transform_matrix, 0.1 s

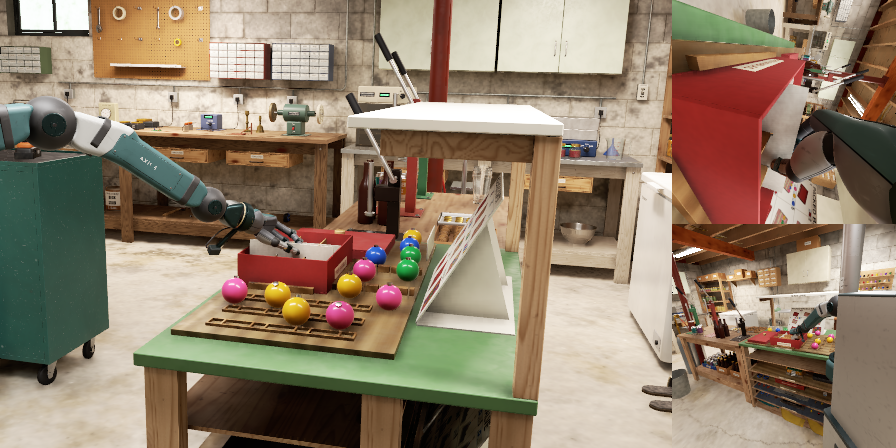R 42 852 930, 51 66 -56, -75 66 9, 0, tips 16 40 124, 21 52 125, 4 54 125. Base. Camera 1385 128 1308, -83 52 -20, 52 85 3
matrix: -0.428 -0.748 0.507 0.042 -0.369 0.657 0.657 0.852 -0.825 0.094 -0.558 0.930; gripper: 0.000; thumb: 0.016 0.040 0.124; index: 0.021 0.052 0.125; middle: 0.004 0.054 0.125
base: 0.000 0.000 0.000

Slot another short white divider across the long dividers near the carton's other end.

matrix: -0.428 -0.749 0.506 0.042 -0.370 0.656 0.658 0.852 -0.825 0.095 -0.558 0.915; thumb: 0.017 0.053 0.119; index: 0.020 0.042 0.120; middle: 0.005 0.050 0.123
